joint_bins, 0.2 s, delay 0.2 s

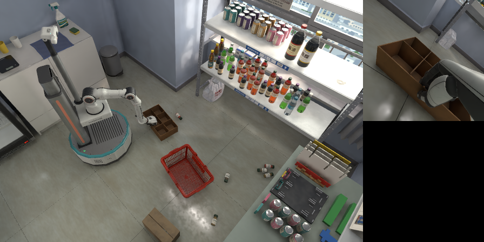R joints 18 89 90 -27 -42 12, 560 -59 89, 0 0 -100, 95 32 0, 0, tips 23 54 176, 34 75 178, 7 71 177, -14 61 79, -31 59 72. Torso joints 201. Base. Camera 158 -1621 2333, 27 52 -81, 89 -45 1

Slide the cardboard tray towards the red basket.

128 128 128 125 129 128 0 128 128 128 128 128 128 128 128 128 128 128 128 128 128 128 128 128 128 128
